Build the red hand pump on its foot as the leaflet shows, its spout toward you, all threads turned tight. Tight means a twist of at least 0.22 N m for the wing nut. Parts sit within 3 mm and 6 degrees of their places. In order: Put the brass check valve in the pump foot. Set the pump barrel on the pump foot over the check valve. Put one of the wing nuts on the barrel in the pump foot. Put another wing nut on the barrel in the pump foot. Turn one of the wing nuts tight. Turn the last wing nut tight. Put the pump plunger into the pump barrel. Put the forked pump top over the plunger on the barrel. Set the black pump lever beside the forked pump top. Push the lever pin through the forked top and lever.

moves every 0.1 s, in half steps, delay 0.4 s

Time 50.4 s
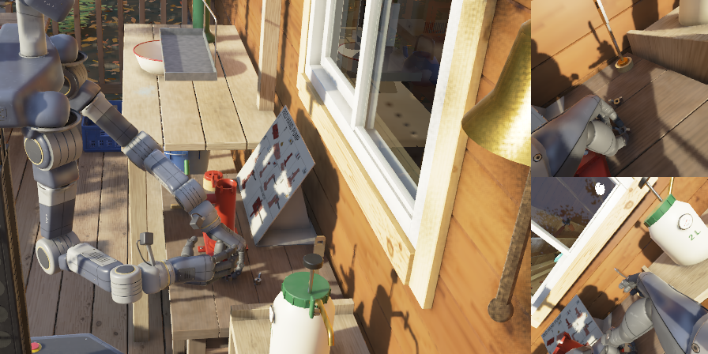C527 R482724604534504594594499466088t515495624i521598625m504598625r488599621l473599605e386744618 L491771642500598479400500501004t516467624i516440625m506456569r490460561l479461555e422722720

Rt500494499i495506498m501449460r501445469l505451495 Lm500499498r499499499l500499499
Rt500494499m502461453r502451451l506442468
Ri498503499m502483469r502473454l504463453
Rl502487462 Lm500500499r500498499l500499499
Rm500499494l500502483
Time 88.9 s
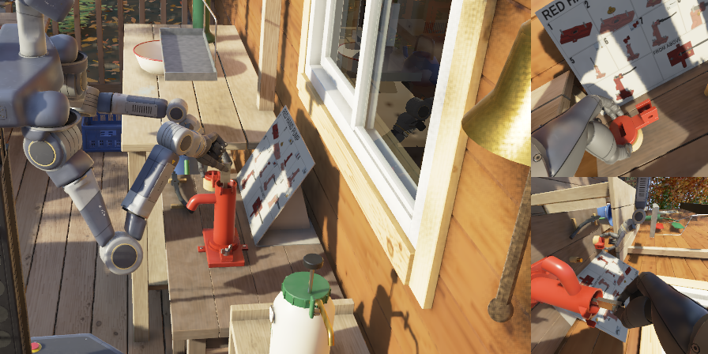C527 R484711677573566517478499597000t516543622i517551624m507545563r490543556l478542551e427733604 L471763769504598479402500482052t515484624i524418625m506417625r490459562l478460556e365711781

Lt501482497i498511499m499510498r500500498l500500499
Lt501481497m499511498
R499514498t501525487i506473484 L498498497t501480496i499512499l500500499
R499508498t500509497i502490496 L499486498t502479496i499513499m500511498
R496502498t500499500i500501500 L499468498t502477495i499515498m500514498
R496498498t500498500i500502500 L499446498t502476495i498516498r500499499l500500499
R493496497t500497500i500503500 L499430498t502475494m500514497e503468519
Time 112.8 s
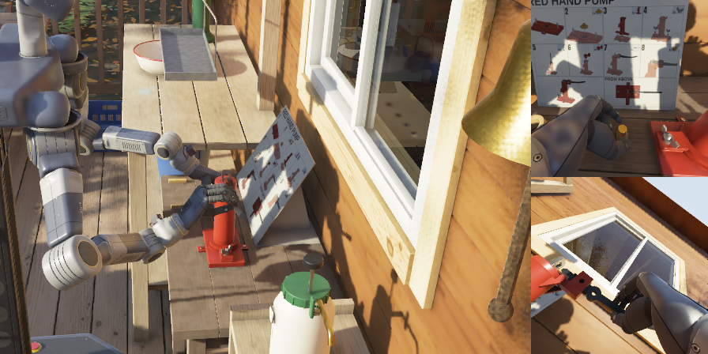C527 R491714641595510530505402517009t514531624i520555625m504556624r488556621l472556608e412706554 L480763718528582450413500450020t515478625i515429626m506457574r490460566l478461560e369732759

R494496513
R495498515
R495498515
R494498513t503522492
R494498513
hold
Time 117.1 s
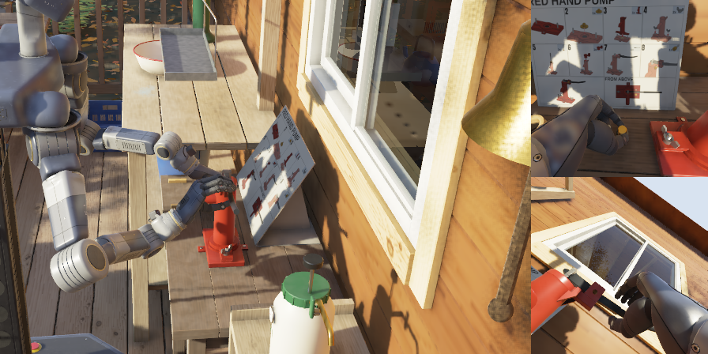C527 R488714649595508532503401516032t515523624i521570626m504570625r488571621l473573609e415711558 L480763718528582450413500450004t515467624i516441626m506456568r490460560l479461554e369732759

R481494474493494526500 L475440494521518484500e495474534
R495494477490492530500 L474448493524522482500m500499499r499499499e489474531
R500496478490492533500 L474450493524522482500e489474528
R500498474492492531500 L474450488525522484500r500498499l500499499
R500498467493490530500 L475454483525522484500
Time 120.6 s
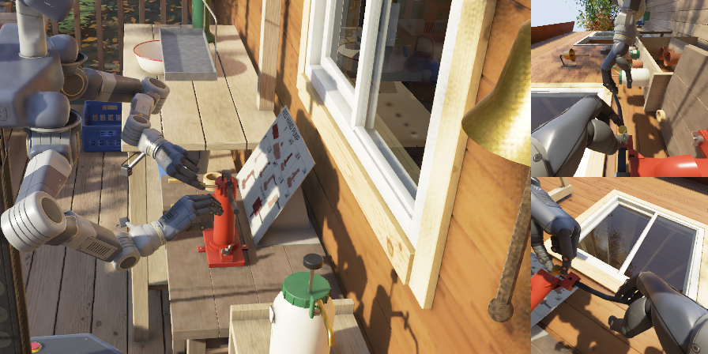C527 R479715624579538549532407520032t515523624i521570626m504570625r488571621l473573609e399674541 L469715660584555496484531594004t516467625i516441626m507455563r490457556l478458551e422696765

R498498501
hold
R498498504
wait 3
L504498500504500495500
L513498499507498493500e516484492
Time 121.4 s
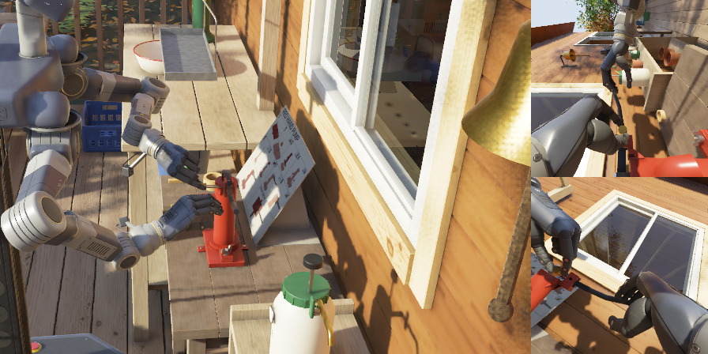C527 R479715624579538549532407520032t515523624i521570626m504570625r488571621l473573609e399674541 L470715660584555496484531594004t516467625i516441626m507455563r490457556l478458551e421696765

L514500500e513484494
L514500503503500498500e504492500
L512498504e499496503
L509498504e499496503
L504498502e500496504
hold
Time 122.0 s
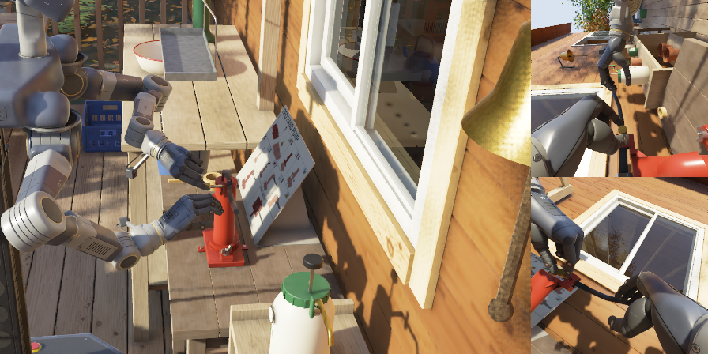C527 R479715624579538549532407520032t515523624i521570626m504570625r488571621l473573609e399674541 L473715660585552499484528595004t516467625i516441626m507455563r490457556l478458551e424694764

hold
hold
L507498503t500479492
L516498506
L519498507
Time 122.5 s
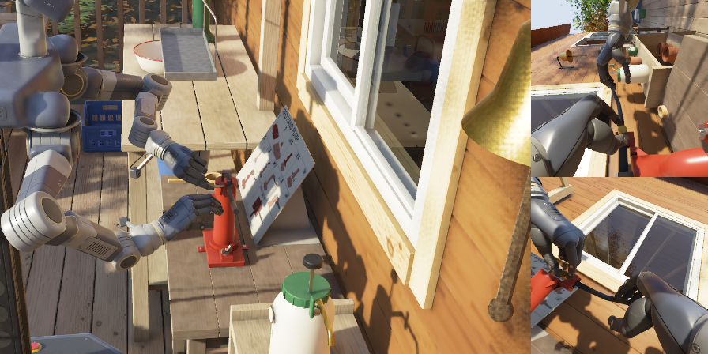C527 R479715624579538549532407520032t515523624i521570626m504570625r488571621l473573609e399674541 L475715660585552499485528595004t516467625i516441626m507455563r490457556l478458551e424693764

L520498506
L519498507500502500500
L516498506
L507498507
L500498507
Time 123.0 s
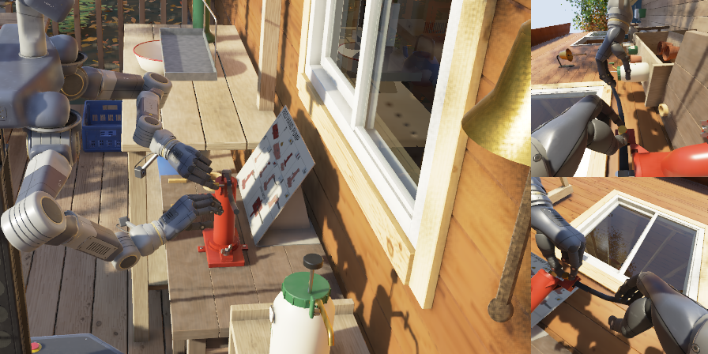C527 R479715624579538549532407520032t515523624i521570626m504570625r488571621l473573609e399674541 L478714661585552499484528595004t515467624i516441626m507455563r490457556l478458551e424692764

hold
hold
hold
L497498502
L497498499
hold
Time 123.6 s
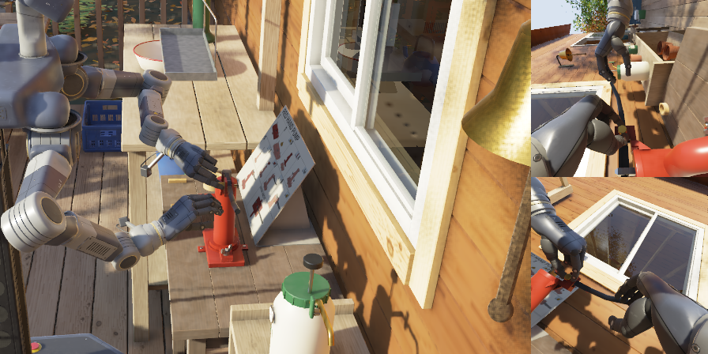C527 R479715624579538549532407520032t515523624i521570626m504570625r488571621l473573609e399674541 L481714662585552498485528595004t515466624i516440626m507455563r490457556l478458551e423691766

L496498500
hold
hold
hold
hold
Lt502480493i504522491
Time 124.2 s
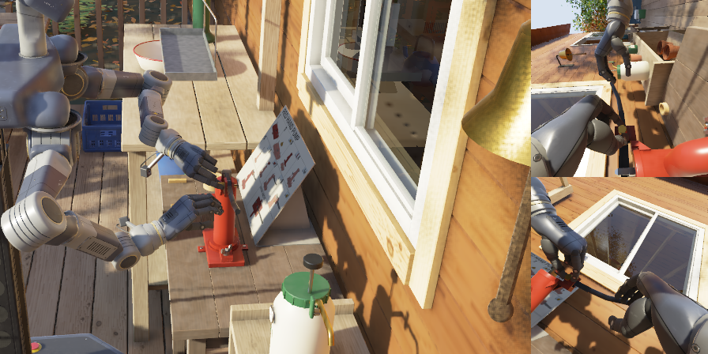C527 R479715624579538549532407520032t515523624i521570626m504570625r488571621l473573609e399674541 L481714662585552498485528595004t515466624i516440626m507455563r490457556l478458551e424691765

hold
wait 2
Lt502489497i496515495
Lt501499500i499501500
Lt501502500i499498500
Lt501503500i501497500
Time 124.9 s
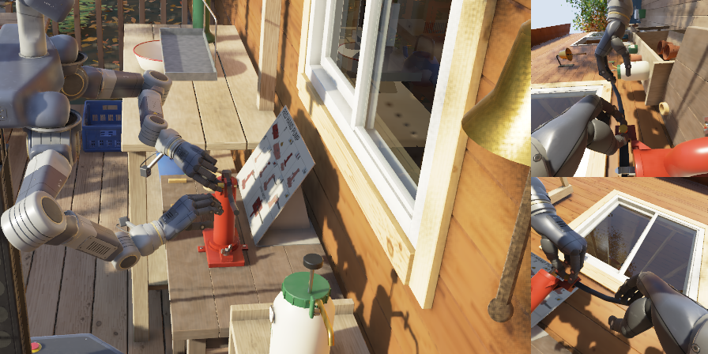C527 R479715624579538549532407520032t515523624i521570626m504570625r488571621l473573609e399674541 L481714662585552498485528595003t515466624i524442626m507455563r490457556l478458551e424691765

Lt500503500i500497500
Lt500505500i499494500m500501502r500501502l500501501
Lt500504500i497495499m500501506r500502504l500502504
Li494497499m500502507r500501503l501503504
Lm500501507r500501506l501501505
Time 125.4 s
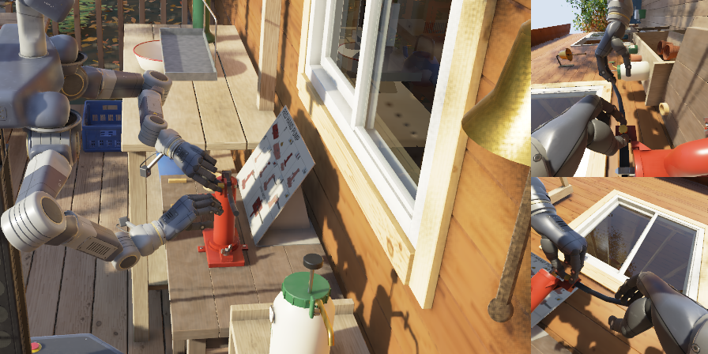C527 R479715624579538549532407520032t515523624i521570626m504570625r488571621l473573609e399674541 L481714661585552498485528595007t515468624i523439627m507455563r490457556l478458551e424691765

Lm500500505r500501505
R493498497 L497496502i497500500m500499504r500500504l500500502
R482498490 L494486506r500500502l500500502
R471498485 L488478508r500500502
R467498481e462490496 L481472507l500500502
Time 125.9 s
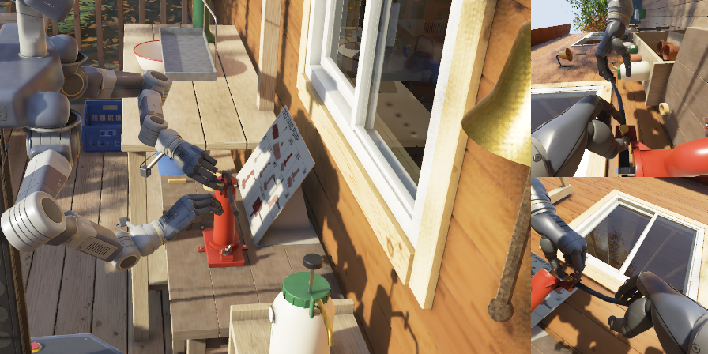C527 R479715624579538549532407520032t515523624i521570626m504570625r488571621l473573609e399674541 L481714662585552498485528595013t515473624i518434626m507457570r490459560l479461555e424691765

R466498479e446498497 L473470517
R464500478e435502499 L465470534
R467500481e437506502 L457472551l501500501e458468550
R474498486e447506503 L452472566e438466563
R482496490e464502504 L451474572e423466565
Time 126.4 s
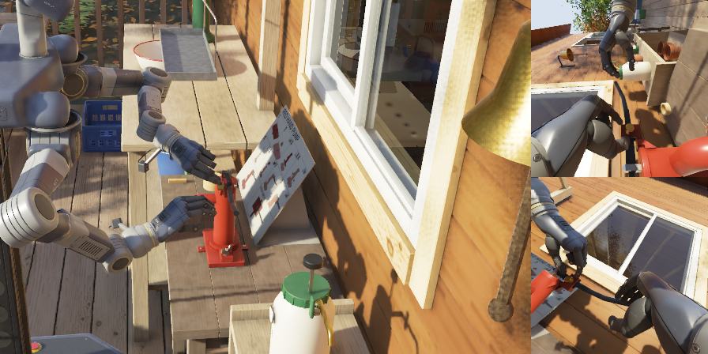C527 R474715621579538549532407520032t515523624i521570626m504570625r488571621l473573609e394672540 L479710663585552498485528595014t515473624i515433626m507456574r490459565l478461558e424688767

Re485500502 L453474568e416462562
R497500499 L460480556e422464549
L472486542e440472529
L484490524e463484516
L492494510e484490508
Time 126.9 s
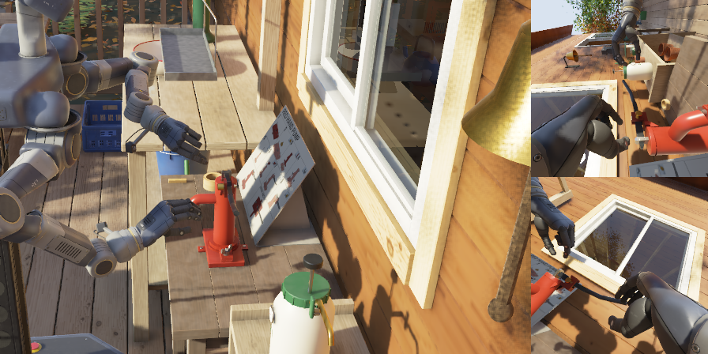C527 R466715616579537549532407520032t515523624i521570626m504570625r488571621l473573609e379673541 L468703677586552498485528595014t515473624i515433626m507456574r490459566l479461560e410680780

Le497496502
hold
hold
hold
L505508485t500499500
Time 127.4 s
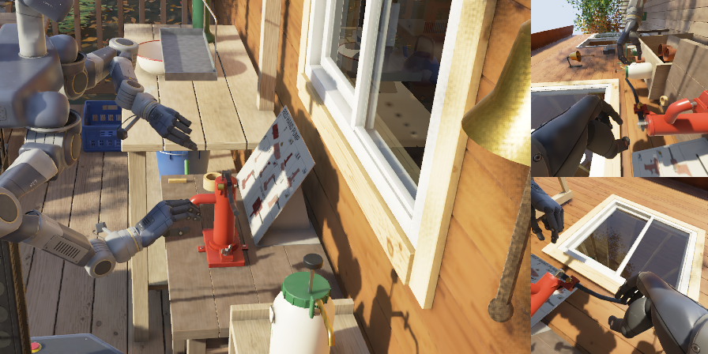C527 R466715616579538549532407520032t515523624i521570626m504570625r488571621l473573609e379673541 L461699686585552498485528595014t515473624i515433626m507456574r490459566l479461560e396673788

L512520466
L520530449
L525536439e576554447
L526538433e572554438
L524538433e562552437
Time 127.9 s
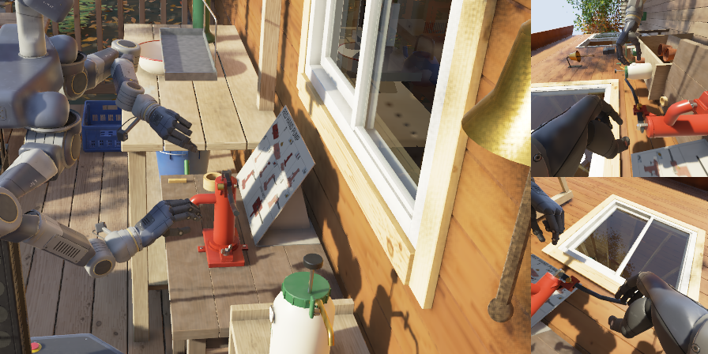C527 R466715616579538549532407520032t515523624i521570626m504570625r488571621l473573609e379673541 L462701684585552498485528595013t515473624i515433626m507456574r490459566l479461560e398675787

L524536437e551546439
L525532446e539536447
L530520469e524516466
L534508490e511498488
L534502502e504492500
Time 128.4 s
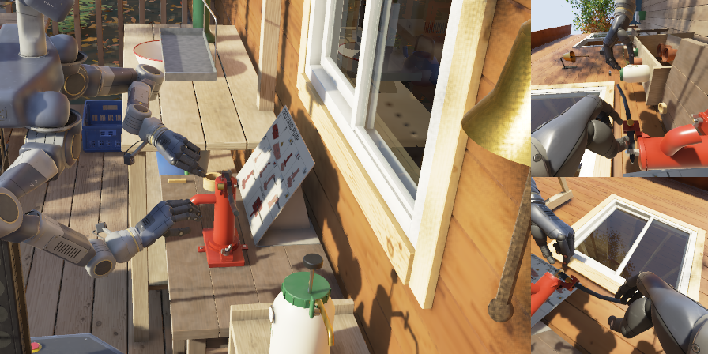C527 R466715615579538549532407520032t515523624i521570626m504570625r488571621l473573609e379672541 L470711667585552498485528595013t515472624i515433626m507456574r490459566l479461560e417689773

L528500506e501492502
L515498505e501494502
Le499498503
hold
hold
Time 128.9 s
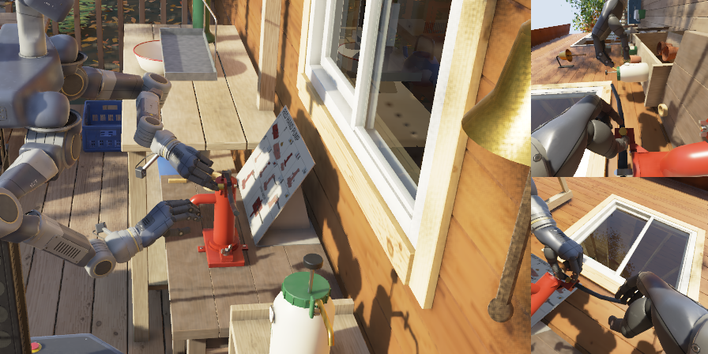C527 R466715615579538549532407520032t515523624i521570626m504570625r488571621l473573609e379673541 L479715661585552498485528595013t515472624i515433626m507456574r490459566l479461560e423693765

Lt500496500i500505500
Lt500495500i500506500
Li500506500
Lt500496500i500507500
Lt500499500i500503499
Lt501492498i502510497m500500499r500500499l500500499
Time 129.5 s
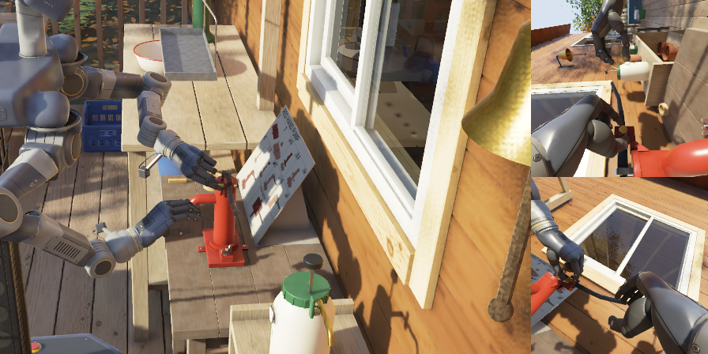C527 R466715615579538549532407520032t515523624i521570626m504570625r488571621l473573609e379672541 L480715661585552498485528595010t515471624i515435626m507456574r490459566l479461560e423692765

Lt502485495i503516494m500500497r500500497l500500497
Lt502480493i504521492
Lm500500497r500500497
Lt502484494i503519493m500500497r500500497l501499498
Lt502490497i501513496m500500497l501499498
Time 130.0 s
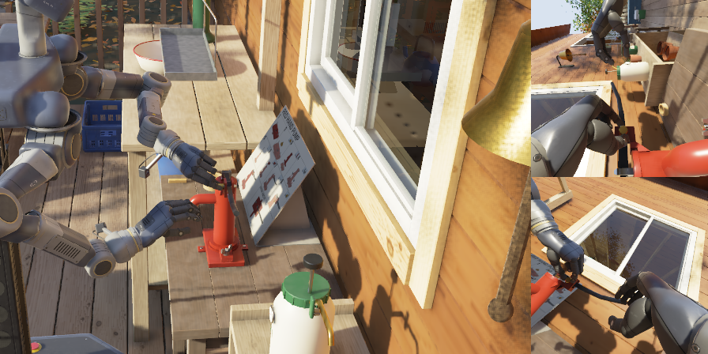C527 R466715615579538549532407520032t515523624i521570626m504570625r488571621l473573609e379673541 L480715661585552498485528595005t515468625i516439626m507456574r490459565l479461559e423692765

Lt502492498i500511496m500500497r500500497l501499498
Lm500500497r500500497l500500498
Lm500500497l500500498
L500496504499502506500i501511497m500500497r500499497l500500498
L503492508498504508500
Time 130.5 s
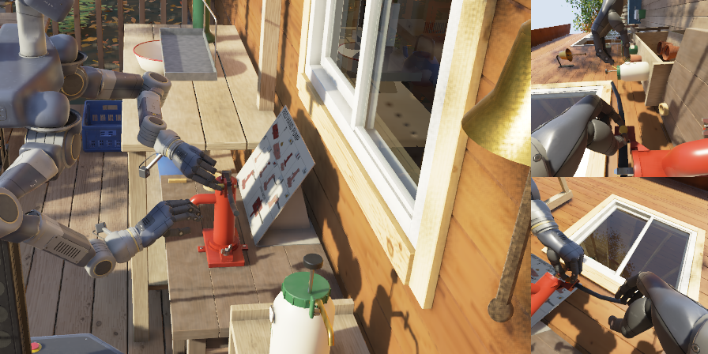C527 R466715615579538549532407520032t515523624i521570626m504570625r488571621l473573609e379673541 L480715661585552498485528595004t515466624i517439626m507456569r490460561l479460555e423692765

L501494509499502506500m500499497l500499498
L499496510t501489497i502513496r499499499
L499498510t501488496i503516495
R497498502 L498498508t501486495i503518493r499499499
Lt501484495i503520493r500499499
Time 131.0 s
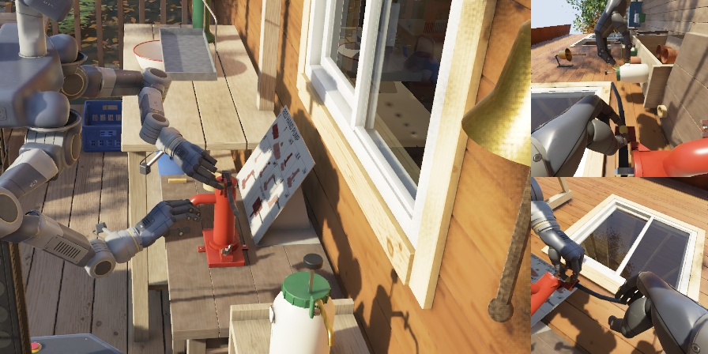C527 R466715615579538549532407520032t515523624i521570626m504570625r488571621l473573609e379673541 L480714662583555496486528595004t516467624i515439626m507456565r490459557l479460552e424689766

Lt501483494i503522491
Lt502482494i504523491
L502498506i504522491r500499500
hold
hold
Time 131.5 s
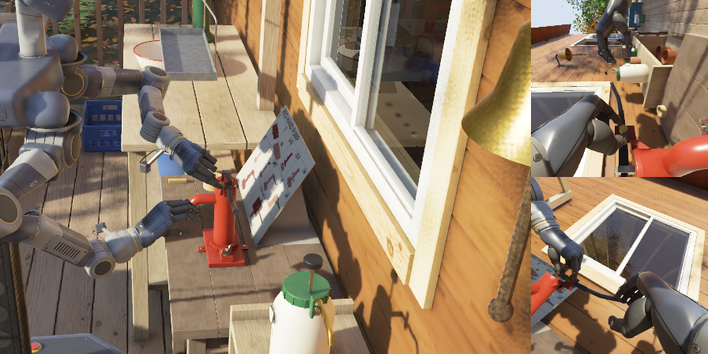C527 R466715615579538549532407520032t515523624i521570626m504570625r488571621l473573609e379672541 L480714662583556496486528595004t515465624i515439626m507455563r490458556l478459551e423688767

L502498503
L502498499
hold
hold
Lt501488496i503516495l500499500
Lt500493498i502511497
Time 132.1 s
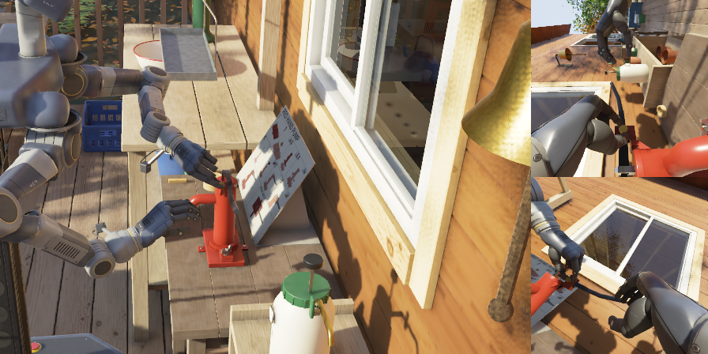C527 R466715615579538549532407520032t515523624i521570626m504570625r488571621l473573609e379672541 L481714662583556496486528595004t516466624i515439626m507455563r490457556l478459551e423688767

hold
hold
Lt500496499i501506498
Lt500499500i501500500
L497500502t500501500i500499500
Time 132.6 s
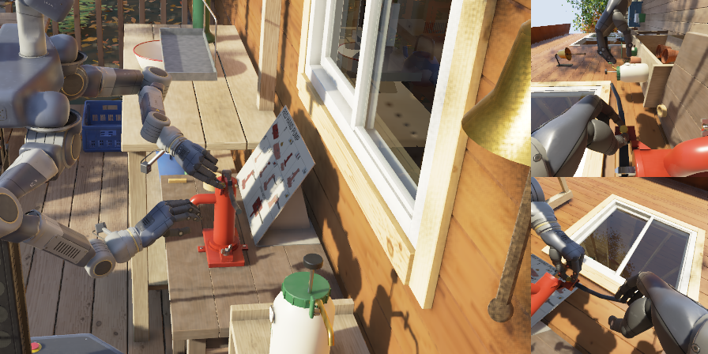C527 R466715615579538549532407520032t515523624i521570626m504570625r488571621l473573609e379672541 L481714662583556496486528595005t516467624i516439626m507455563r490457556l478458551e424688766

Lt500503500i499497500
Lt500504500i499497500
Lt500505500i499495499m500500502r500501502l500501502
Li500497499m500503504r500500504l500501503
Lm500500505r500501504l501502505
Lm500502505r500503504l500501503
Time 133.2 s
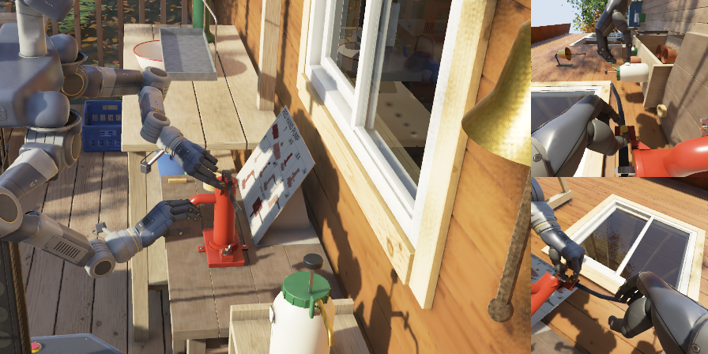C527 R466715615579538549532407520032t515523624i521570626m504570625r488571621l473573609e379672541 L481714662583555496486528595008t515469625i516437626m507455563r490457556l478458551e424688766

Lm499500506r500503504l501502504
Lm499500505r500501504
Lm500499505r500500504l501501503
Lm500500502r500500502
Lm500500502r500500502l500500502
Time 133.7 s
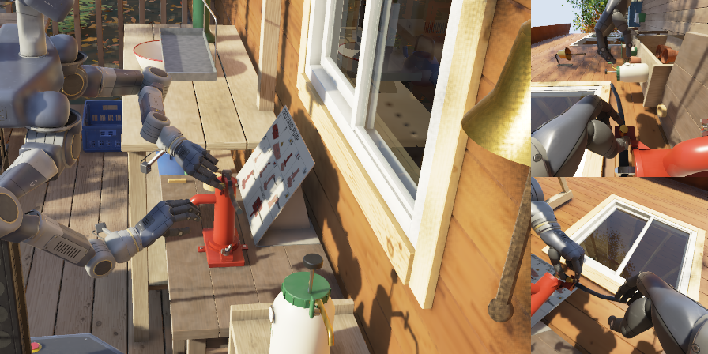C527 R466715615579538549532407520032t515523624i521570626m504570625r488571621l473573609e379672541 L481714662583556496486528595013t515473625i516433625m507457568r490459561l478460556e423688766

Ll500500501
Lt500494500i500504500
hold
Li500504500
L498500501t500495500i500505500
Lt500495500i500505500
Lt500499500i500501500
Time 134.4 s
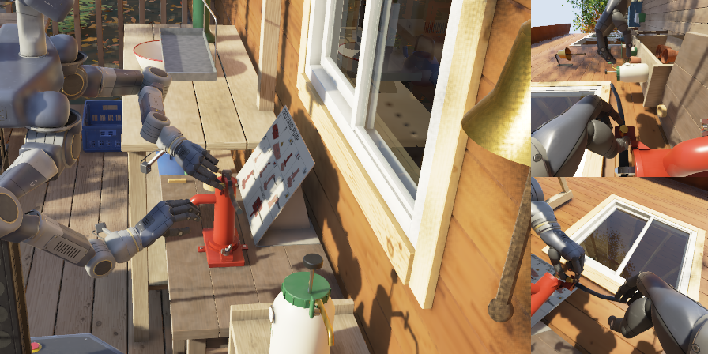C527 R466715615579538549532407520032t515523624i521570626m504570625r488571621l473573609e379672541 L481714662583556496486528595012t515472625i516433625m506457574r490460566l478461560e424688766

Lt501493497i501507497m500500499r500500499l501500499
Lt501485494i502515494m500500497r500500497l501500497
Lt502480492i503520492
Li503518493m500500497r500500497
Lm500500497r500500497l501500497
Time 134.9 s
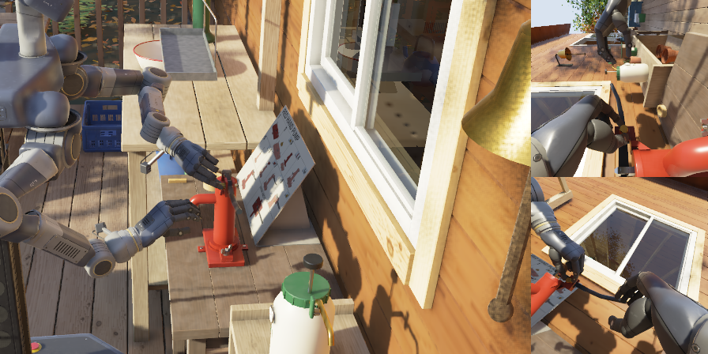C527 R466715615579538549532407520032t515523624i521570626m504570625r488571621l473573609e379672541 L481714662583555496486528595005t515467625i515437626m506457574r490460566l478461560e423688766

Lm500500497
Lm500500497r500500497
Lm500500497r500500497l500500498
hold
L497498502m500500497r500499497l500499498
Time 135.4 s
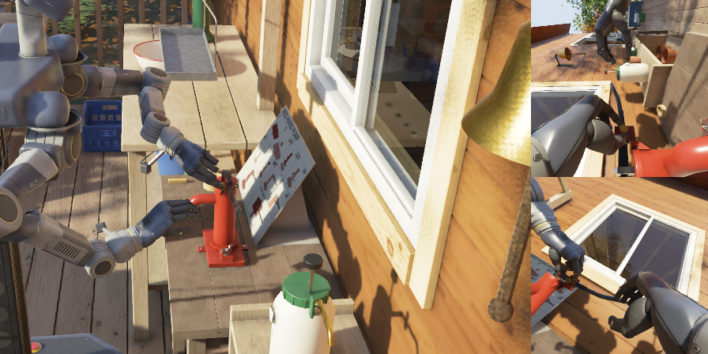C527 R466715615579538549532407520032t515523624i521570626m504570625r488571621l473573609e379672541 L481714662583556496486528595002t515465624i515439625m506456570r490460562l479461556e423689766

L497498507
L495498508m500500497l500499499
hold
L496500505t502483494i503519493m500499498r499499499l500499499
hold
hold
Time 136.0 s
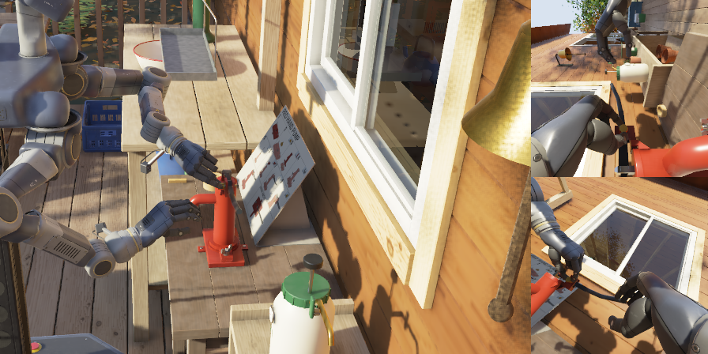C527 R466715615579538549532407520032t515523624i521570626m504570625r488571621l473573609e379672541 L481714662583556496486528595002t515464624i515438625m506456565r491459557l479460552e423688767

Lr500498499l500499499
hold
hold
hold
L496498505
L494498506
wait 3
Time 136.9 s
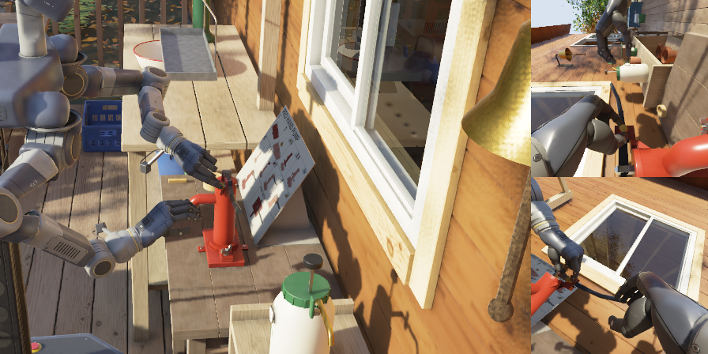C527 R466715615579538549532407520032t515523624i521570626m504570625r488571621l473573609e379672541 L480714662583555496486528595003t515464624i515438625m506455563r490457556l478458550e423689767

hold
L498500501
L499500498
hold
hold
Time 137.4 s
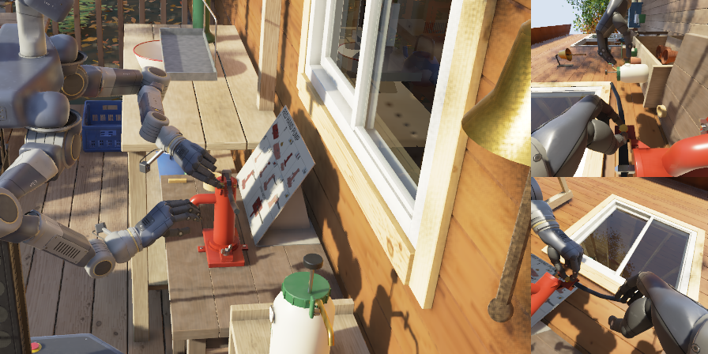C527 R466715615579538549532407520032t515523624i521570626m504570625r488571621l473573609e379672541 L480714663583555496486528595003t515464624i515438625m506455563r490457556l478458550e423688767

hold
L500498500
hold
hold
hold
Lt501491497i502510497
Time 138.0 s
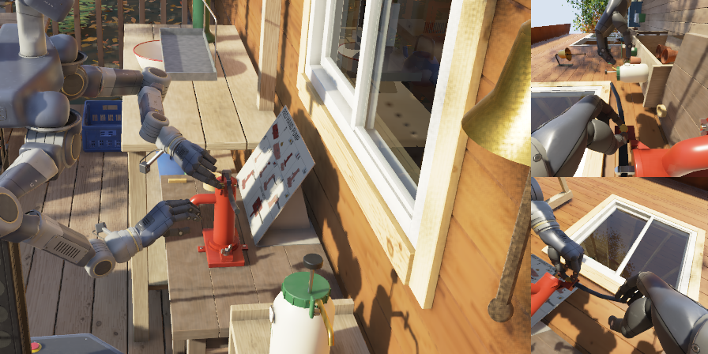C527 R466715615579538549532407520032t515523624i521570626m504570625r488571621l473573609e379672541 L480714662583555496486528595003t515464624i515438625m506455563r490457556l478458550e423689767

Lt499500500i500501500
Lt500502500i500498500
Lt500502500i500497500
Lt500503500i500497500
hold
Lt500504500m500501503r500501502l500501501
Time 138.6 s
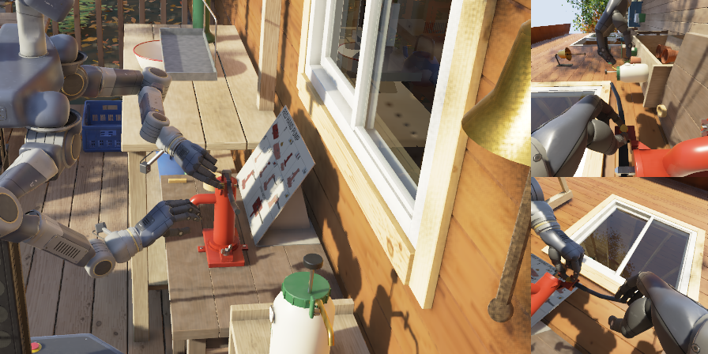C527 R466715615579538549532407520032t515523624i521570626m504570625r488571621l473573609e379672541 L480714662583556496486528595004t515465624i516438625m506455563r490457556l478458550e423689766

Lm500501507r500504503l501502505
Lt501503500m500502507r500501505l500501504
Lt500502500m500500504r500501504l501502504
Lm500500502r500499505l500501504
Lm500500502r500501505l501501504
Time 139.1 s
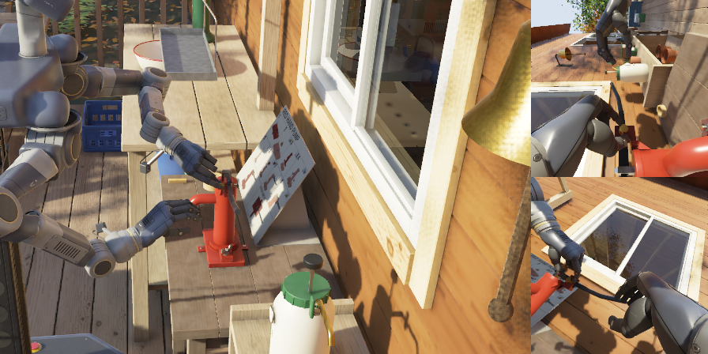C527 R466715615579538549532407520032t515523624i521570626m504570625r488571621l473573609e379672541 L480714662583556496486528595010t515469624i515434625m506455563r490457556l478458551e423689766

Lm500500502r500501504l500500504
L498494504m500500502r500500502l500500502
L496486505m500500502r500500501l500500501
L490478506m500500502
L479472508m500500502
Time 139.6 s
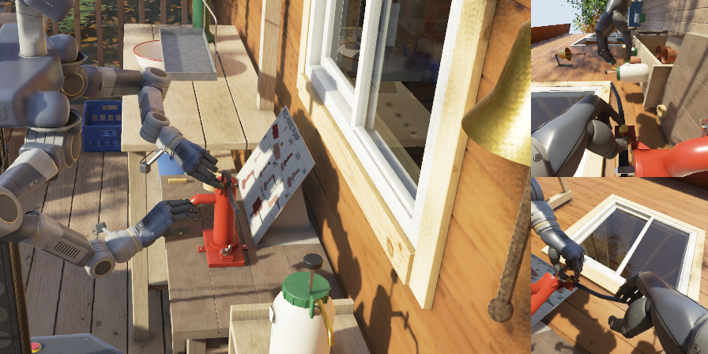C527 R466715615579538549532407520032t515523624i521570626m504570625r488571621l473573609e379672541 L480714662583556496486528595012t515472624i515434625m507457570r490459563l478461558e423689766

L470470519e490472521
L463472535e475466535
L458472553
L451472569
L449474573
